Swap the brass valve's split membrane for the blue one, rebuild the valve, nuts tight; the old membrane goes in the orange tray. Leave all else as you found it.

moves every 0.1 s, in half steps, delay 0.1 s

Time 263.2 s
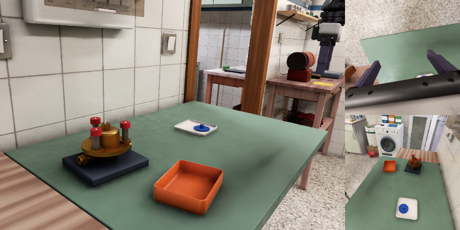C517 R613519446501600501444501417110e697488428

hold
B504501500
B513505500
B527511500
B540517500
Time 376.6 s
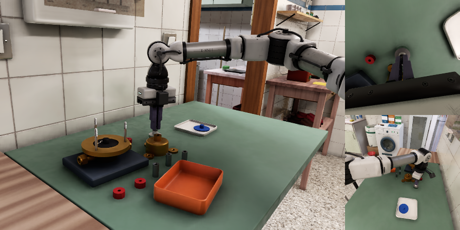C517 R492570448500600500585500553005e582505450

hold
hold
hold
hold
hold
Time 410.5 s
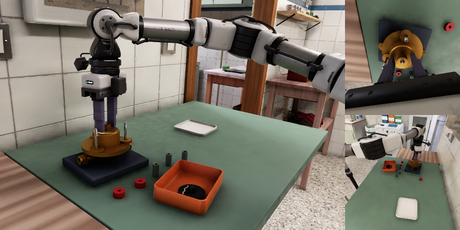C517 R465554399500600500536500593037e550500431

hold
R500486500500498500500
R500462500500494500500
R518452503500492500491
R551464511500488500500e540486528
R581488519500486500500
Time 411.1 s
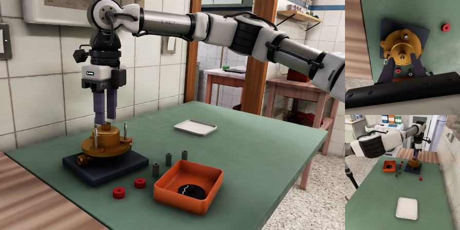C517 R468547399500600500532500595036e553496433

R593510519500486500500
R595526518500486498500
R593536517498486498500
R593538519498486498500
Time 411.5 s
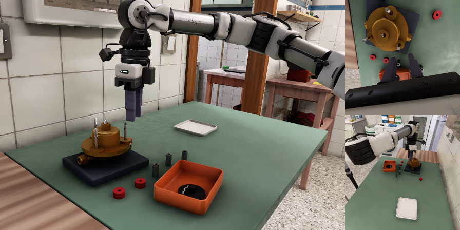C517 R486550403500600501522500598028e569497443

R591542519498486500500
R589546517500486500500
R585552517500486500500
R573554514500486498500
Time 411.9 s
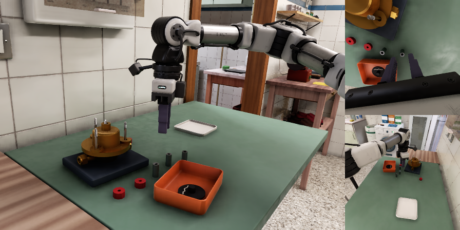C517 R504559407499600500512500599028e586501450

R553552511500486498500
R532540506500490500500
R514520503500494500500
hold
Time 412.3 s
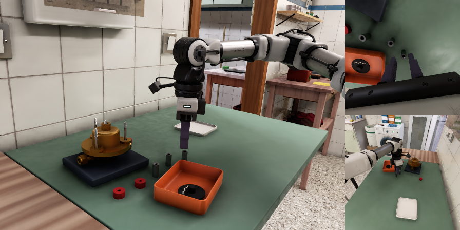C517 R514568409499600500504500600028e593505452

hold
hold
R500516502
R500532502
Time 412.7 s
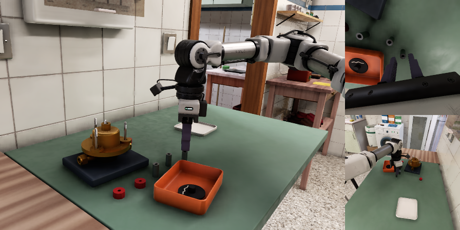C517 R514569409500600500504500600028e593506452

R500538502
R498528500500500500472
R500518500
R500510500
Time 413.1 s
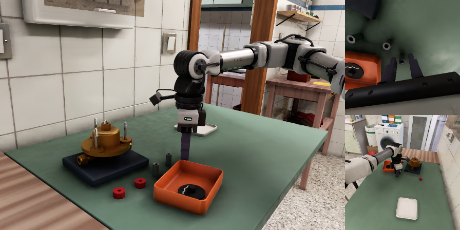C517 R514575409500600500504500600028e592509453

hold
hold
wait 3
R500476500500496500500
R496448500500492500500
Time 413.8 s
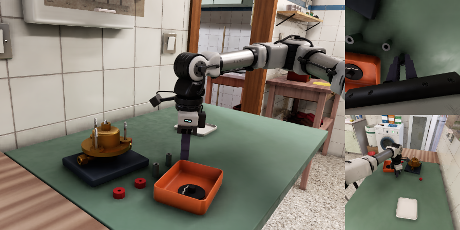C517 R514575409500600500503500600013e592508453

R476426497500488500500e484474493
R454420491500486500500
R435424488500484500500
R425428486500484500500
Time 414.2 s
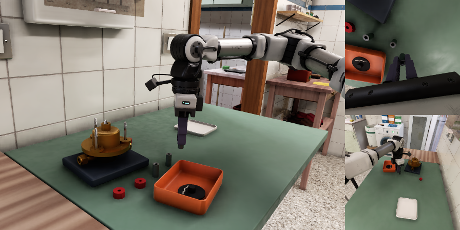C517 R508561408500600500495500600014e586502450

R417436483500484500500
R413442483500482500500
R411450483500482500500
R411458483502484502500
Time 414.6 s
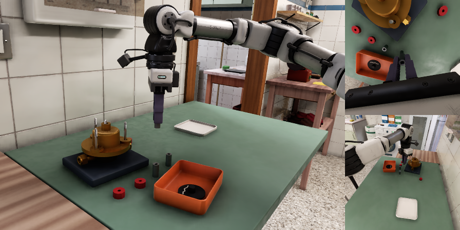C517 R491548405501600499483501598013e569498443

R423478485502484502500
R441500488502484502500
R468508496500490500500
R488504499
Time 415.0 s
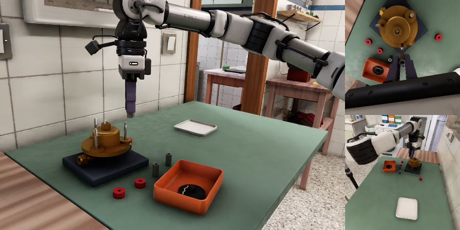C517 R477544402500600500472500596013e558498437

hold
hold
R500506500
R502512500
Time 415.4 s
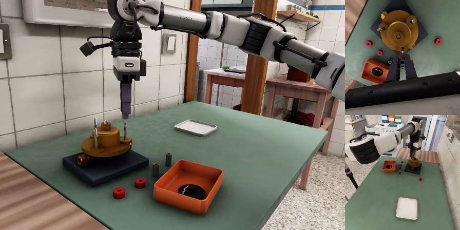C517 R476544402500600500471500596013e558498437

R502520500
R502526500
R500538500
R500546500
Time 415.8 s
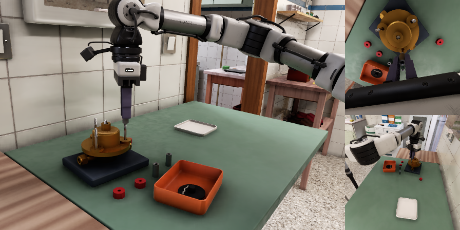C517 R477549402500600500472500596013e559500438

R500544500
R500534500
R500526498
R500518498
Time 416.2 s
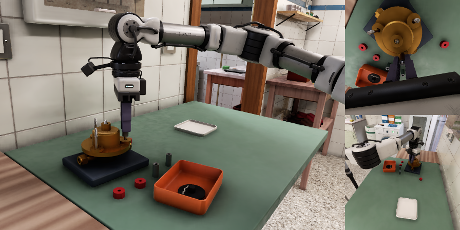C517 R476557402500600500472500596013e558504439

R502510500
R502506500
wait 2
R502506500500500500515
hold
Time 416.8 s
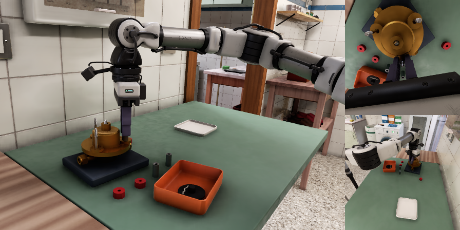C517 R476558402500600500472500596013e558504439

hold
R500502500
hold
hold
R498478500500496500500
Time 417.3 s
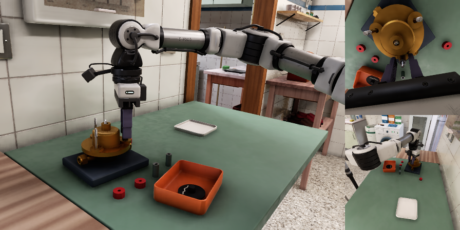C517 R477559402500600500472500596028e559505439

R498438500500488500500
R518428501500480500500
R554458503500474500500
R580504509500470500500
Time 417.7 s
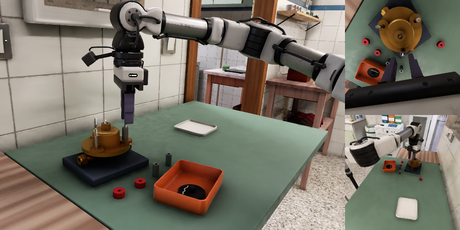C517 R481548402500600500460500592028e562500440

R588536509498466500500
R584556507498466500500
R578568505500468498500
R562570504500468500500
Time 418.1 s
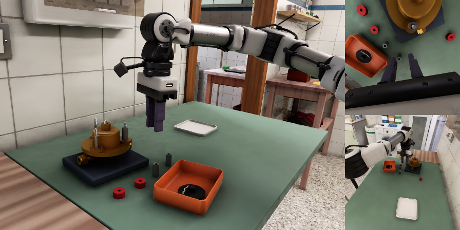C517 R497558404500600500440500580028e576505448

R542566502500468500500
R522548501500474500500e517534511
R510524501
R502506500
